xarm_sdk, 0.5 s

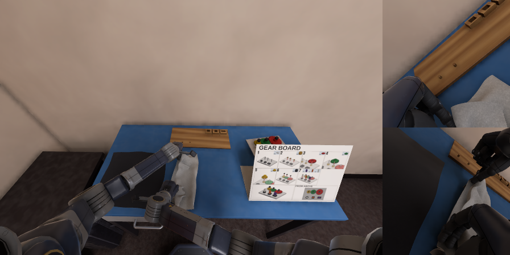R 386 117 854, 3 0 -100, 98 -19 3, 14, tips 16 33 122, 23 63 124, 6 62 124, -10 40 59, -21 39 54. L 589 70 889, 2 0 -100, -100 9 -2, 0, tips 14 -29 124, 18 -42 122, 6 -45 63, -10 -43 56, -22 -42 51. Base. Head 0 46. Camera 114 1 1617, 70 0 -72, 0 -100 0
right.set_servo_cartesian([385.7, 117.1, 853.8, 178.3, 0.0, 79.3])
right.set_gripper_position(126)
right.move_thumb(15.8, 33.4, 122.4)
right.move_index(23.4, 63.2, 124.4)
right.move_middle(6.4, 62.1, 123.9)
right.move_ring(-9.6, 39.9, 59.5)
right.move_little(-21.0, 39.5, 54.0)
left.set_servo_cartesian([588.7, 70.4, 889.5, -178.6, 0.2, -95.2])
left.set_gripper_position(0)
left.move_thumb(14.4, -28.7, 123.5)
left.move_index(18.3, -42.1, 122.5)
left.move_middle(6.3, -44.8, 62.8)
left.move_ring(-9.7, -43.2, 55.7)
left.move_little(-21.8, -41.9, 50.8)
base.move(0.0, 0.0, 0.0)
head.move(0.1, 45.8)

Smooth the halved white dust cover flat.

right.set_servo_cartesian([383.9, 116.4, 850.4, 178.7, 0.2, 79.4])
right.set_gripper_position(0)
right.move_thumb(16.5, 44.5, 119.2)
right.move_index(22.5, 53.6, 122.1)
right.move_middle(5.5, 55.1, 121.9)
right.move_ring(-10.1, 42.2, 57.6)
right.move_little(-21.4, 41.3, 52.3)
left.set_servo_cartesian([577.4, 70.8, 889.1, -178.6, 0.2, -95.2])
left.set_gripper_position(2)
left.move_thumb(16.7, -46.9, 118.4)
left.move_index(20.9, -27.6, 115.0)
left.move_middle(6.3, -44.8, 62.7)
left.move_ring(-9.8, -43.5, 55.5)
left.move_little(-21.2, -41.0, 51.5)
